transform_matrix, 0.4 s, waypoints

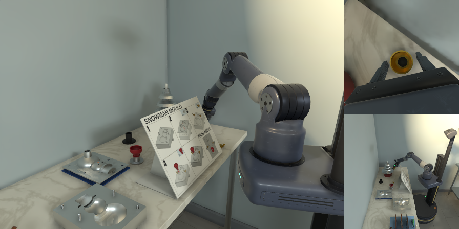R 351 -675 29, 28 -43 -86, -84 -55 -1, 78. Base. Camera 256 715 504, 19 -94 -29, -98 -20 0
matrix: 0.468 -0.837 0.284 0.351 -0.721 -0.547 -0.426 -0.675 0.511 -0.005 -0.859 0.029; gripper: 0.078
base: 0.000 0.000 0.000

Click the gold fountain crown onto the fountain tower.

matrix: 0.468 -0.837 0.284 0.352 -0.720 -0.548 -0.426 -0.674 0.512 -0.005 -0.859 0.030; gripper: 0.038
